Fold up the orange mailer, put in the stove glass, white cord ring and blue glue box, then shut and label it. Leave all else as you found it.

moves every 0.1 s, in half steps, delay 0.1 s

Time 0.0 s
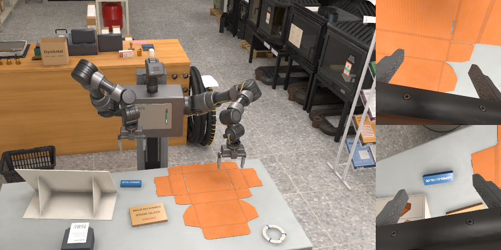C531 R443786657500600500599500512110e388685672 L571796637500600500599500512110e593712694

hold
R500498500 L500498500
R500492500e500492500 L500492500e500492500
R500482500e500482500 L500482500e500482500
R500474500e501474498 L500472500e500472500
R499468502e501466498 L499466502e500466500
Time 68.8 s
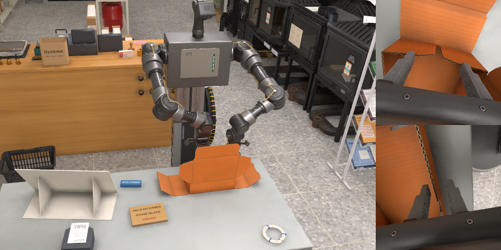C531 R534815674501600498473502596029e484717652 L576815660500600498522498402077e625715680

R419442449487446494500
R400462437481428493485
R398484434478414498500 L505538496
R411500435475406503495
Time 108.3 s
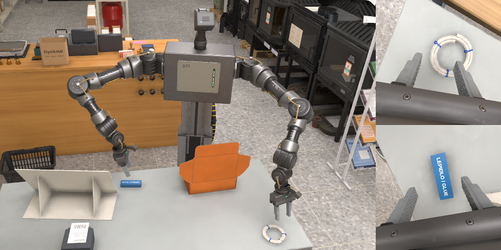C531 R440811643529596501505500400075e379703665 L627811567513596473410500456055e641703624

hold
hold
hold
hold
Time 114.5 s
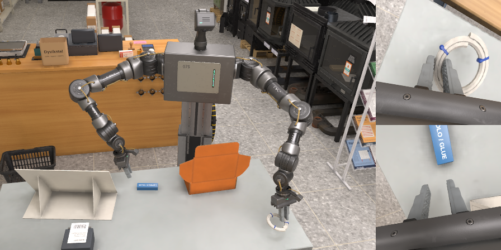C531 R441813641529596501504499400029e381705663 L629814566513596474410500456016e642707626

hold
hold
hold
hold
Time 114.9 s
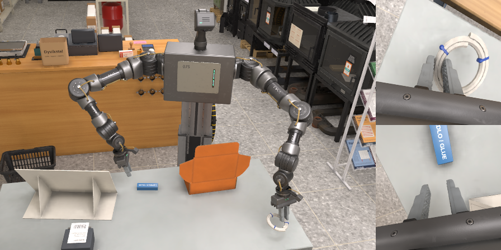C531 R441813641529596501505500400029e381705663 L629814566513596474410500456016e642707626

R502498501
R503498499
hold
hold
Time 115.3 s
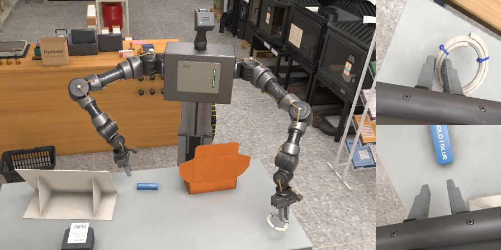C531 R441813641529596501505500400029e381705663 L629814566513596474410500456016e642707626

hold
R541508494500498500521
R582514488500494500540
R608518483500494500539
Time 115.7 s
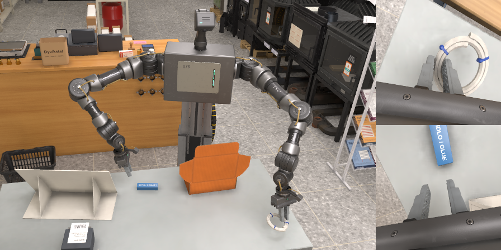C531 R446814640529596501506500400040e385708657 L628814566513596474410500456016e642707626

R600520485500494500528
R569530490e555532451
R534540497
R509530501
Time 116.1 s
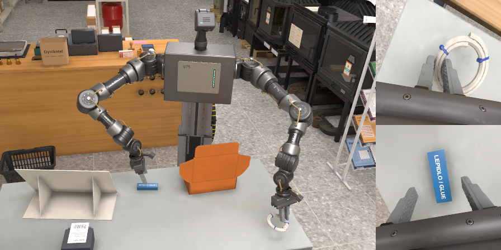C531 R464819637529596503509500400075e396715647 L629815566513596474410500456016e642707626

hold
hold
hold
hold
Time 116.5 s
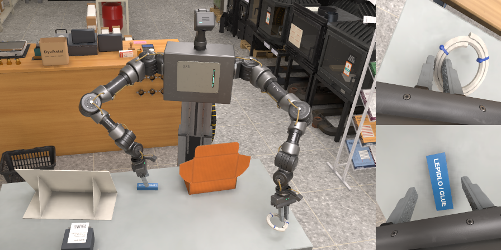C531 R464822637529596503509500400075e397716647 L628814566513596474410500456016e642707626

hold
R501526498500504500500
R501552498500510500500
R501554498
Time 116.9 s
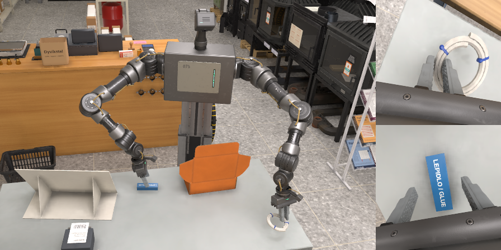C531 R464825637529596502507500400075e398719647 L629814566513596474410500456016e642707626

R499536497
R501518498
hold
R499500502
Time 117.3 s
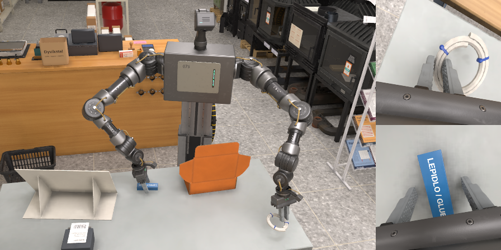C531 R464832636529596501505500400075e400723648 L629814566513596474410500456016e642707626

R499500502500500500460
R499500502500500500460
R500500500500500500460
R500500500500500500469
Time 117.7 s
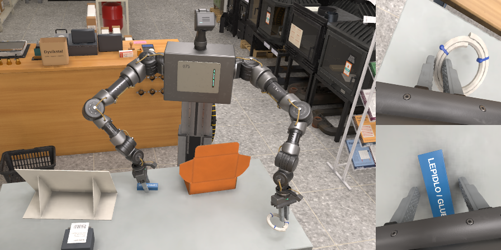C531 R464832637529596501505500400053e400723648 L629814566513596474410500456016e642707626

hold
hold
R500492500
R500462500
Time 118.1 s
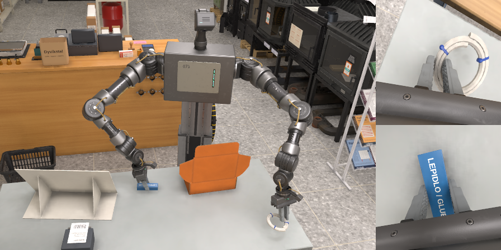C531 R464832637529596501505500400034e400723648 L629814566513596474410500456016e642707626

R500430500
R500410500
R499412502500500500500
R500444500
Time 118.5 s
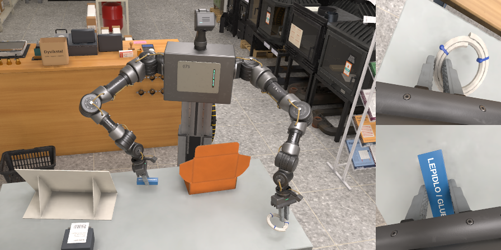C531 R464818636529596501505499400034e395713648 L629814566513596474410500456016e642707626

R500478500
hold
hold
hold
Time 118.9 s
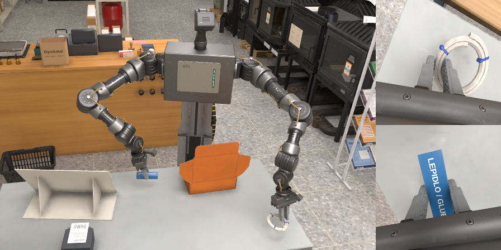C531 R464813637529596501505500400034e394711648 L629814566513596474410500456016e642707626

hold
hold
B492500505
B479500514
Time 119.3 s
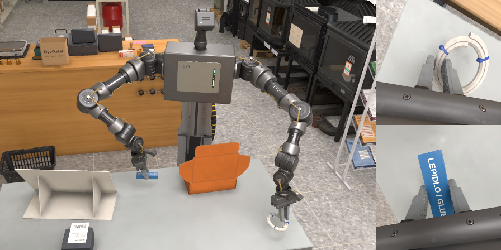C531 R465814637529596502505500400034e395711648 L629814567513596474411500455016e642707627

B464499523
L504492512 B453499529
R504494512 L505492515 B444499534
B439498538
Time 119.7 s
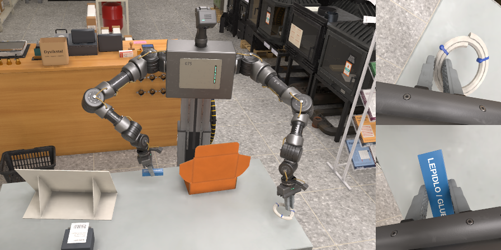C531 R473813650529596504514500401034e402711654 L643815595515596475415500447016e651707656

B438498541
B443498539
B453499531
B463499525
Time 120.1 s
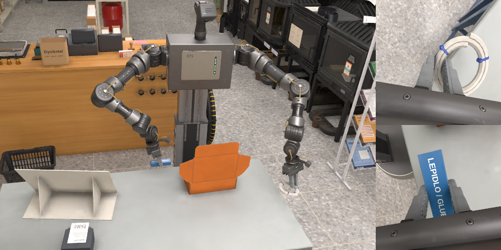C531 R481813669528596507525499403034e410711664 L657814634518596477421500438016e658707694

R498502496 B478500515
L497502493
hold
hold
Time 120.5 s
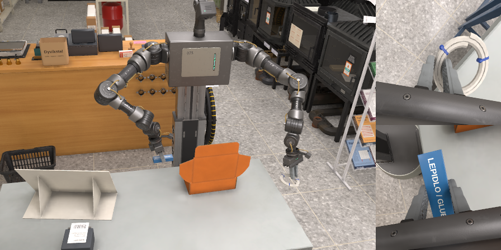C531 R482813673528596507527499404034e411711668 L658814642518596477423500437016e658707702

hold
hold
L501496505
hold
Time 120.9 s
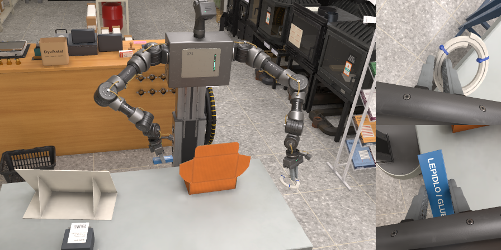C531 R483813673528596508527500404034e412711667 L659814642519596477423500436016e658707703

R498500499
hold
hold
L460478535500506500500
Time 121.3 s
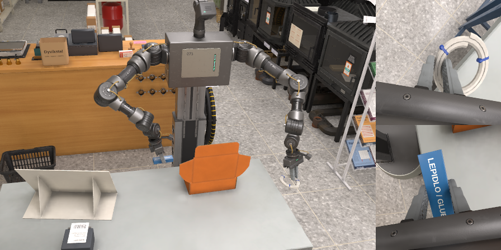C531 R483813672528596508528500404034e412711667 L659814642519596478423500436016e658707703

L420458566500514500500
L398446581500518500500
L392450582500518500500
L386462576500516500500e504480498
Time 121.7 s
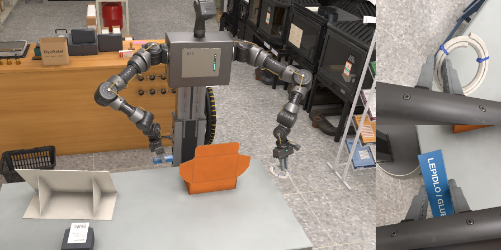C531 R483813673528596508528500404034e412711667 L641805656516595475417500445016e664701708

L382476569502516501500e482492475
L376484566502518501500e460504457
L376488563502518501500e444512445
L370492553500516500500e424518429
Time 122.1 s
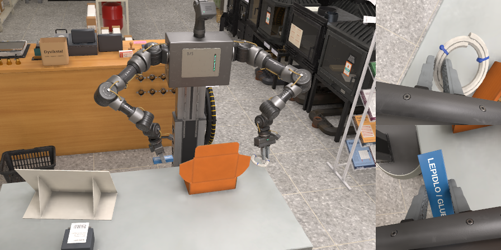C531 R483813672528596508528500404034e412711667 L617801670513596474411500455016e658701701

L365500538500516500500e401524417
L362508520500518500500e380528416
L363514506503518499500
L361512491502518501500
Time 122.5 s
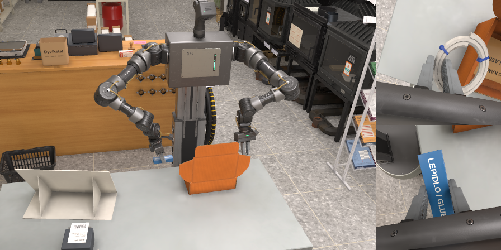C531 R483813672528596508528500404034e412711667 L589802675510596472406500466016e636706685

L364504478500516500500e363502441
L385496470500514500500e377476452
L406492469500512500500
L446494481499508502500
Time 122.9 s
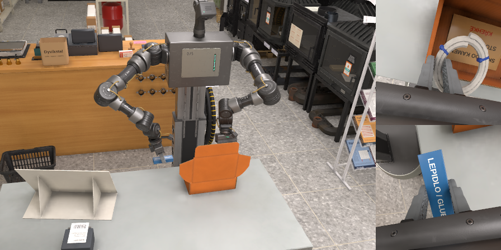C531 R482813672528596508528500404034e412711667 L565802670507596472403501476016e611705675

L481496493
hold
hold
hold
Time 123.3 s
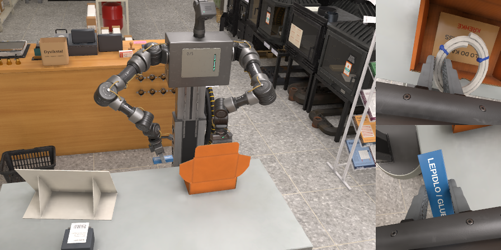C531 R483813672528596508528500404034e412711667 L562802669506596471403499478016e609705675

hold
hold
L499500497
hold
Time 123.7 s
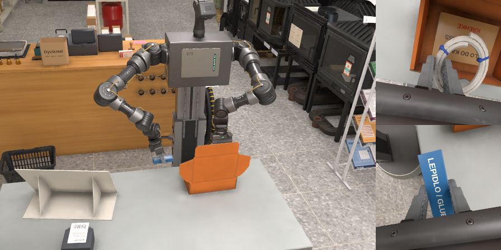C531 R483813672528596508528500404034e412711667 L562802669506596471403500478016e609705675

L501500498
hold
hold
L507518465
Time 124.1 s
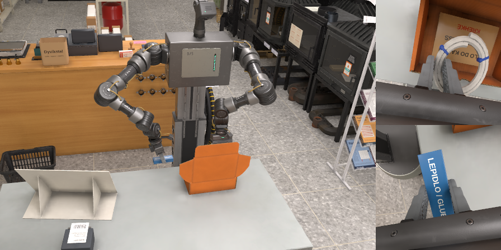C531 R483813672528596508528500404034e412711667 L562802669506596471403499478016e609705675

L514542434
L517572438
L509592466
L504590489e488558516
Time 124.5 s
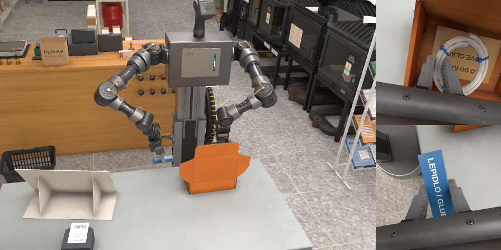C531 R483813672528596508528500404034e412711667 L565815658506596472403500477016e611713678

L500574500
L499550502
L499532502500500500500
L500518500
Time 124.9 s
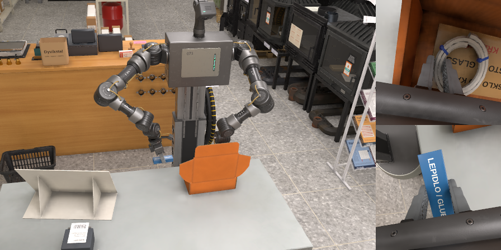C531 R483813672528596508528500404034e412711667 L565826658506596471403500478016e609720680

L500514500500500500513
hold
hold
hold
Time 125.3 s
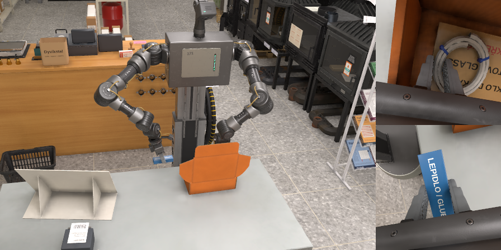C531 R483813672528596508528500404034e412711667 L564828658506596471403500478029e608721680

L502492501
L501452503
L498410508
L495388520
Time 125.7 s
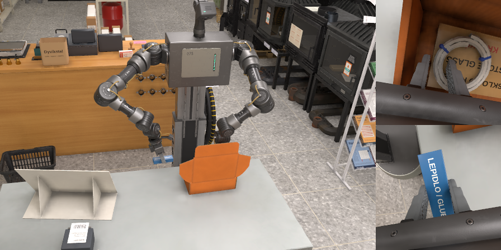C531 R483813672528596508528500404034e412711667 L565819658506596471403500478029e611716678

L491392534e503428479
L490410543e492438481
L490434543
L494466529
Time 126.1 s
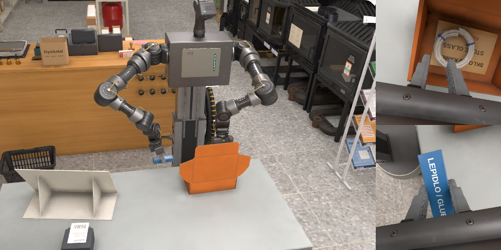C531 R483813673528596508528500404034e412711667 L563801666506596471403499478029e610704675

hold
hold
hold
hold
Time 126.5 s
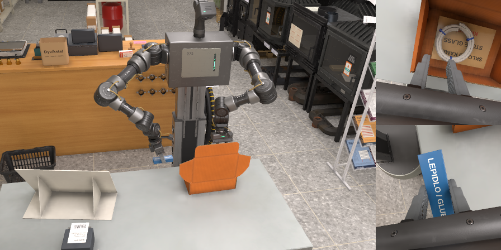C531 R483813672528596508528500404034e412711667 L563799667506596471403500478029e610703675

hold
L501500503
L501500503
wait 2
R532468494500538500500 L545492511
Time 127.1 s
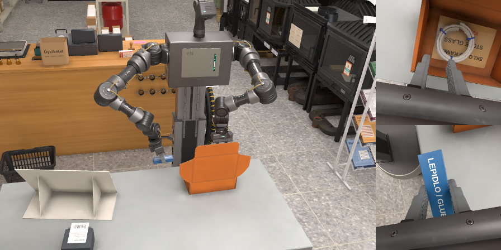C531 R483813672528596508528500404034e412711667 L563799668506596471403500478029e610703675

R563438484500576500500 L591486520498502499500
R591432478500596500500 L621482524496502500500
R600452478500594500500e601496444 L621484524496504500500e622474546
R605474477500594500500 L619482523
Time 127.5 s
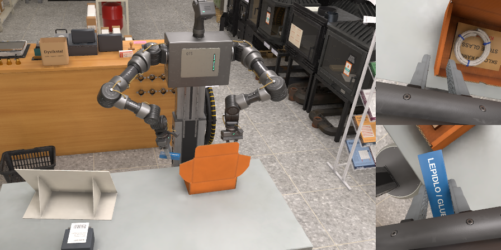C531 R498802669528596491470500405034e423710660 L583796672506595469402500479029e630700681

R602492475500594500500e658516451 L612482523498502499500
R601506477500596500500e678524465 L610482522498502499500
R600510478500598500500 L612482523496502500500
R589502484499588502500e679490489 L605484524497502501500
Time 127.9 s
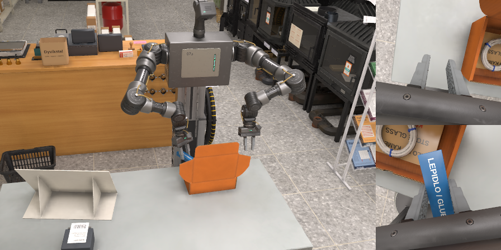C531 R518802663517596476418501443034e456713652 L606793676506594468402500481029e656695697

R575492487499576502500e665454494 L590488521498502499500
R546488490497548501500e610454499 L554492511498502499500
R515494495e548476501 L520496502
hold
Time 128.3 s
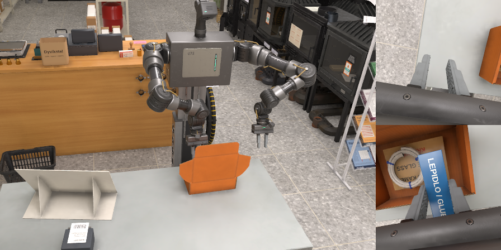C531 R530801662507595471403499476034e479707651 L619791679506594466402500482029e668694711

hold
hold
hold
L505502503
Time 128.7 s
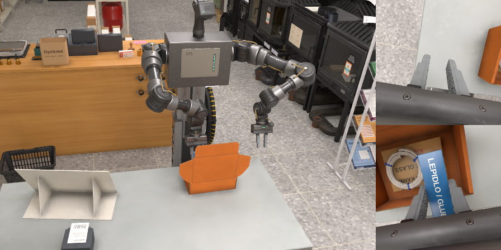C531 R528801661507595471403500476034e479707651 L618791678506594466402500482029e668694711

R504500500 L505502503
R503500499 L503500502
R502500501
hold
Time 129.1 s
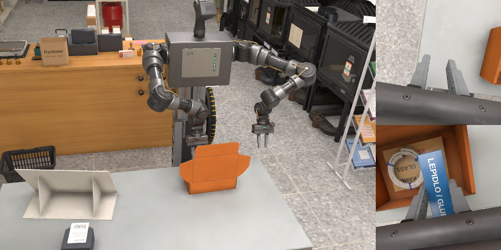C531 R529801661507595471403500476034e480707651 L619791679506594467402500482029e668694712

hold
R510518464
R517540433
R514572434
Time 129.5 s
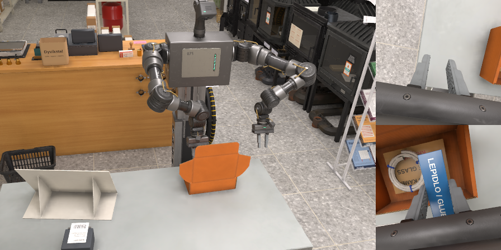C531 R531805655506595471403499476034e478709652 L619791679506594466402500482029e668694712

R506590464 L499500497
R501590487
R502574497
R502552501
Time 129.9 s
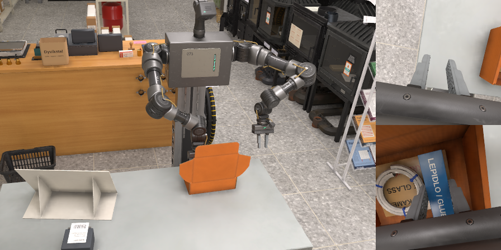C531 R532822650507596471403500476034e478720655 L619791679506594467402500482029e668694712

R502532501
R500518500
R498512499500500500513
R499506502
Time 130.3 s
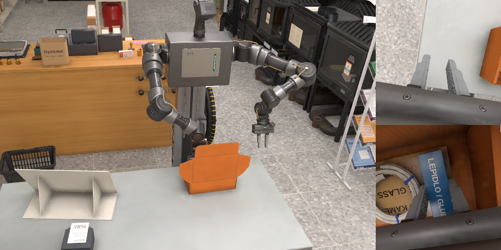C531 R532827650507595471403500476034e478723657 L619791679506594466402500482029e668694712

R499502502
hold
R500492500
R500454504e499466486
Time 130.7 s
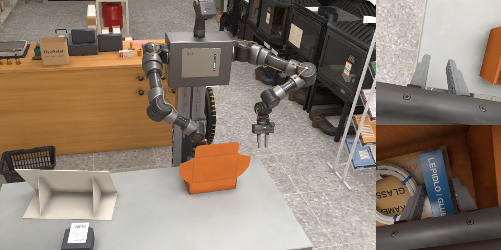C531 R532827650507595471403500476047e478723657 L619791679506594466402500482029e668694712

R498410508e497436475
R496386519
R492390533
R489412542
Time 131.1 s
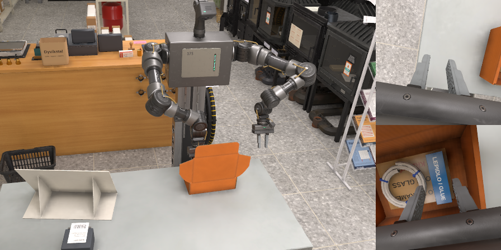C531 R531807654507595471403500476047e477711652 L619791679506594467402500482029e668694712

R488436544e518448490
R491466530e519466495
Re511482497
R499498502502500501500
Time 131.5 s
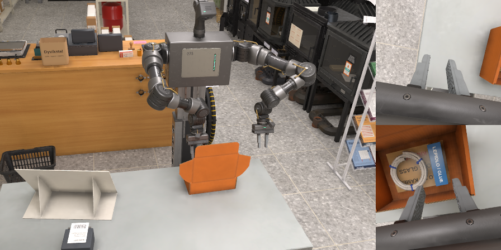C531 R530798660507595471403500476047e480704651 L619791679506594466402500482029e668694712

hold
hold
hold
hold
R497500501
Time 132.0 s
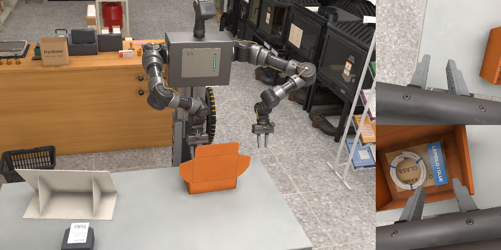C531 R530798660507596471403500476047e480703651 L619791679506594466402500482029e668694712

R496500500
hold
hold
hold
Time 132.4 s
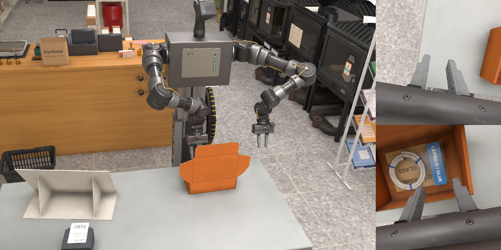C531 R529798660507596471403500476047e479703651 L619791679506594466402500482029e668694712

R503444495500472507510e502438489 L468512495502498501503
R504388489501444514521e506372487 L435526489503498502504
R506358483500430519500e500344493 L416532484504498500500
R501360482500428519531 L416532484504496500500
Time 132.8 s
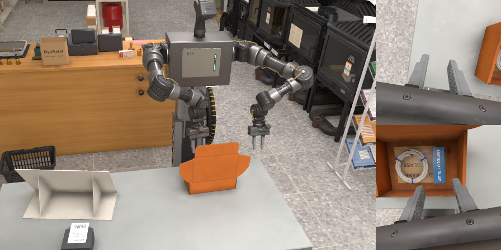C531 R530781658508596474415493448047e480684649 L609795677506595468402499481033e659697701

R502356485500428519500 L416530484504496500500
R503356483500428519531 L417530487504498500504
R509368470502426520500 L418530488504498500500e410526444
R514388450502424520515 L421530487504496500500e413524450
